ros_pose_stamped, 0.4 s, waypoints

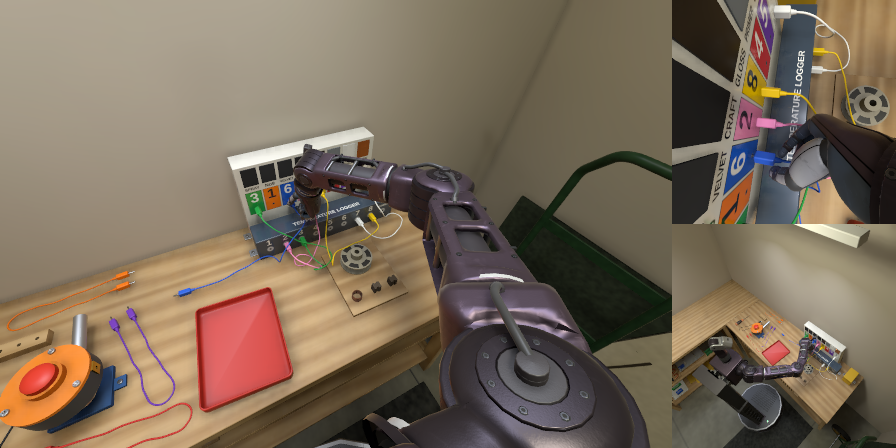R 631 -279 134, 69 39 -61, -29 -62 -73, 6, tips 12 26 104, 13 53 105, 5 38 60, -9 35 53, -18 34 48. Base. Head -37 46. Camera 116 -24 638, 55 -43 -71, -60 -80 1
pose: {position: {x: 0.6310, y: -0.2795, z: 0.1343}, orientation: {x: -0.848, y: 0.289, z: -0.297, w: 0.330}}
gripper: {position: 0.0065}
thumb: {thumb_x: 0.0124, thumb_y: 0.0262, thumb_z: 0.1039}
index: {index_x: 0.0129, index_y: 0.0528, index_z: 0.1050}
middle: {middle_x: 0.0050, middle_y: 0.0377, middle_z: 0.0604}
ring: {ring_x: -0.0087, ring_y: 0.0348, ring_z: 0.0531}
little: {little_x: -0.0182, little_y: 0.0341, little_z: 0.0475}
base: {forward: 0.0000, left: 0.0000, turn_left: 0.000}
head: {pan: -0.644, tilt: 0.803}

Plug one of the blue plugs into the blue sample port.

pose: {position: {x: 0.6287, y: -0.2790, z: 0.1311}, orientation: {x: -0.848, y: 0.289, z: -0.297, w: 0.330}}
gripper: {position: 0.0107}
thumb: {thumb_x: 0.0124, thumb_y: 0.0229, thumb_z: 0.1041}
index: {index_x: 0.0128, index_y: 0.0551, index_z: 0.1049}
middle: {middle_x: 0.0054, middle_y: 0.0372, middle_z: 0.0622}
ring: {ring_x: -0.0087, ring_y: 0.0348, ring_z: 0.0539}
little: {little_x: -0.0180, little_y: 0.0342, little_z: 0.0479}
base: {forward: -0.0002, left: 0.0000, turn_left: 0.000}
